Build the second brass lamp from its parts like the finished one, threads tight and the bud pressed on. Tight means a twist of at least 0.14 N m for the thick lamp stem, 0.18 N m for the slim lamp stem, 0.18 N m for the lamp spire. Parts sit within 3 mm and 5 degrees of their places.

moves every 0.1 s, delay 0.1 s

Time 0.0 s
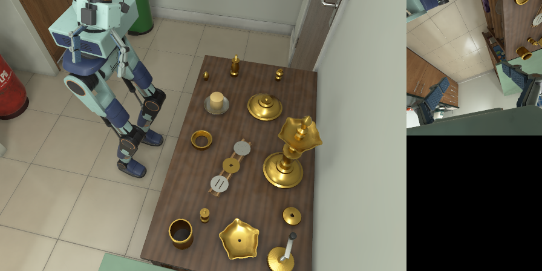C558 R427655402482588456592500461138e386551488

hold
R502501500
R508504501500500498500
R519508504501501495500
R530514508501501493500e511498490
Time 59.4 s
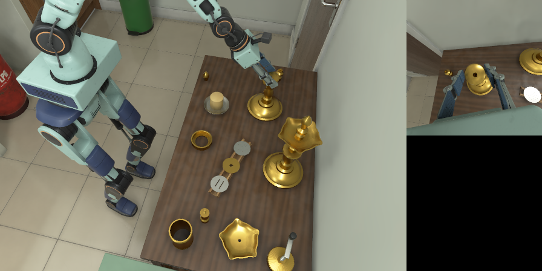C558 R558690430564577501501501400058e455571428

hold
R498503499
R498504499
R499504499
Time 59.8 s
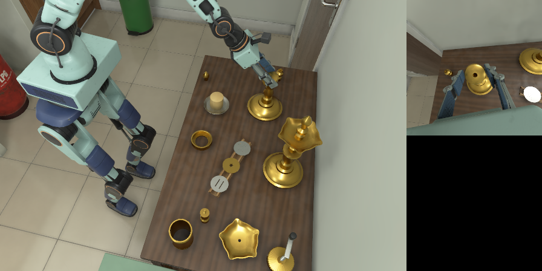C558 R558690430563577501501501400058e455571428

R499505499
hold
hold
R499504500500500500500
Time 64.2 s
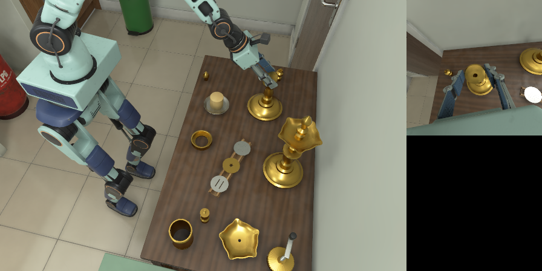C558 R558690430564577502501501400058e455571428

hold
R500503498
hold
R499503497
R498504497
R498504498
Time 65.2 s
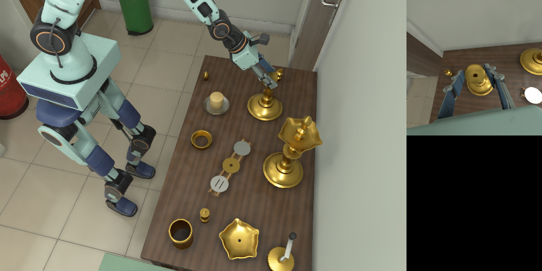C558 R558690430565576502501501400058e455571428

R497504501
R498504501
R498504502
R499504502
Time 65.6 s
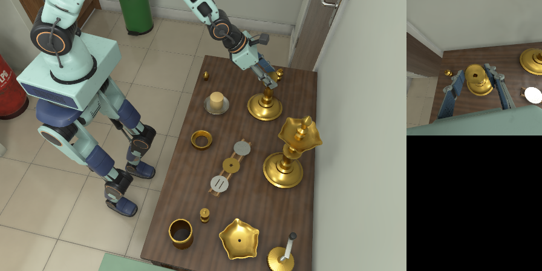C558 R558690430565576502501501400058e455571429

R500504503
hold
R501504502
R502504502
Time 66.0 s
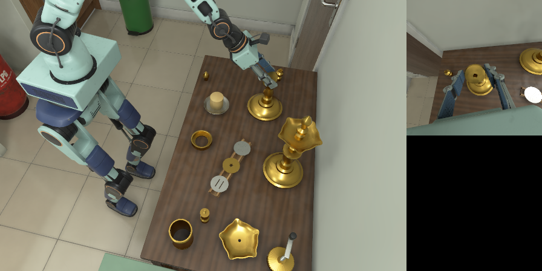C558 R558690430565576501501501400058e455571429

R503504502
R501504502
R499503501
R499503501500500501500
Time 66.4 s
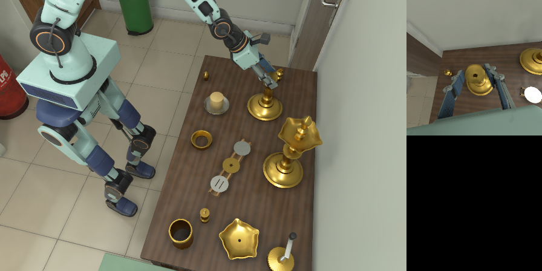C558 R558690430565576501501501400058e455571429

R499503501500501501500
hold
R500504501
R500504499
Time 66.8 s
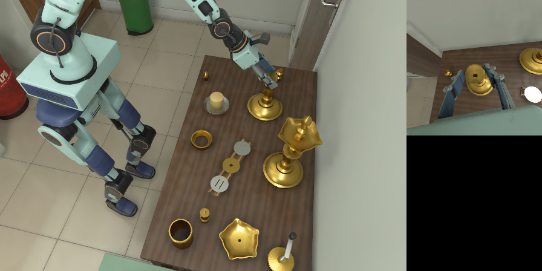C558 R558690430565576501500501400058e455571430

hold
R500504498
R500503497
R500504496
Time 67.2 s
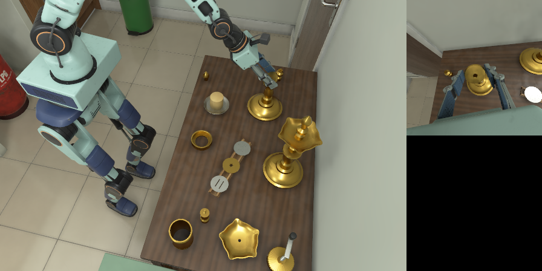C558 R558690430565576501500501400058e455571429

R499503496
R498504495
R498503494
R497504494
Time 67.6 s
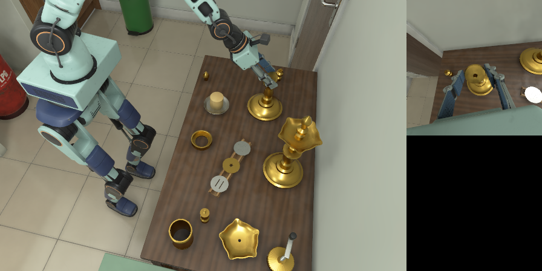C558 R558690430565576502501502400058e455571428

R496504494
R495504494
R494504493
R495504495
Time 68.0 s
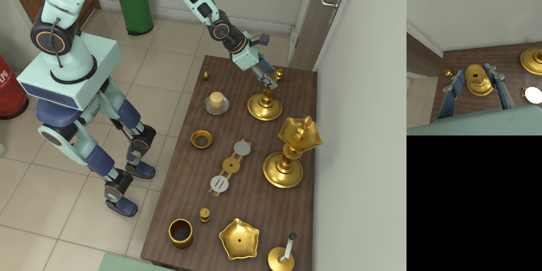C558 R558691430565576502501502400058e455571428

R499503497
R500500500500500500500
R501499500
hold
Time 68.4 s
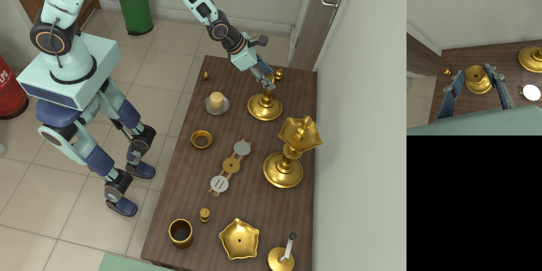C558 R556691429564577502500502400058e455571428

hold
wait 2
R499497500
R497494500
R495491499502501501500
